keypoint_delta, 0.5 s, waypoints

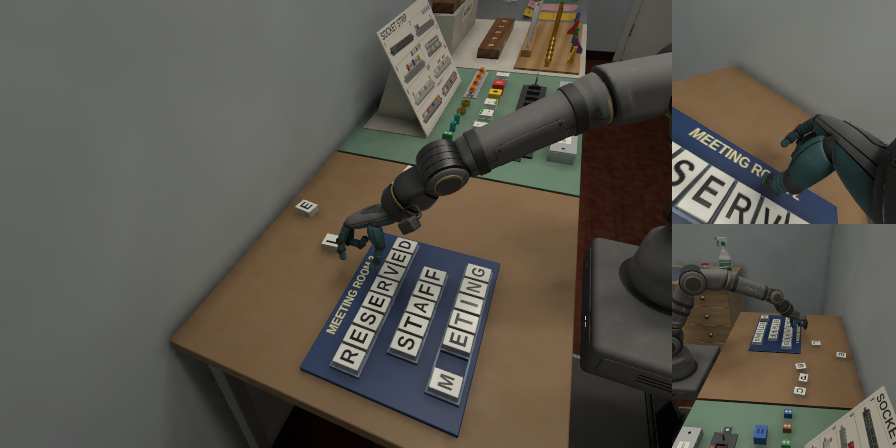R 8 498 484, -13 96 -23, -86 0 50, 28, tips 13 13 104, 13 70 106, 5 37 62. Base. Camera 556, -4 65 76, 100 6 0

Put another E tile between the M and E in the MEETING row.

R442533737445453423441452437t500495500i500501499m500500501
